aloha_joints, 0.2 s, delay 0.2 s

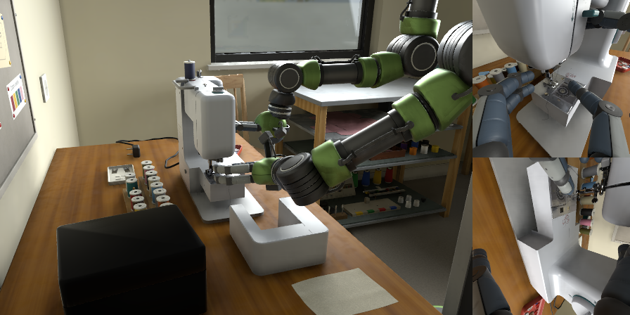R joints -1 -3 92 1 -81 -7, 554 -202 95, 73 10 -68, 67 9 74, 126, tips 0 -103 127, 12 113 118, -12 102 129. L joints -16 20 36 90 -66 -29, 600 -97 107, 70 -68 -20, -71 -69 -11, 53, tips 0 35 146, 12 -34 147, -12 -34 147. Torso joints 728. Base. Camera 721 726 433, -16 -93 -34, -99 17 0
[-0.272, 0.354, 0.627, 1.571, -1.154, -0.500, 0.42, 0.000, 0.035, 0.146, 0.012, -0.034, 0.147, -0.012, -0.034, 0.147, -0.014, -0.057, 1.606, 0.011, -1.419, -0.121, 1.00, 0.000, -0.103, 0.127, 0.012, 0.113, 0.118, -0.012, 0.102, 0.129, 0.728, 0.000, 0.000, 0.000]

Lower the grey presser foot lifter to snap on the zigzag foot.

[-0.271, 0.359, 0.617, 1.572, -1.154, -0.504, 0.42, 0.000, 0.036, 0.146, 0.012, -0.035, 0.147, -0.012, -0.035, 0.147, -0.018, -0.026, 1.580, 0.004, -1.469, -0.116, 1.00, 0.000, -0.103, 0.127, 0.012, 0.116, 0.110, -0.012, 0.102, 0.129, 0.728, 0.000, 0.000, 0.000]
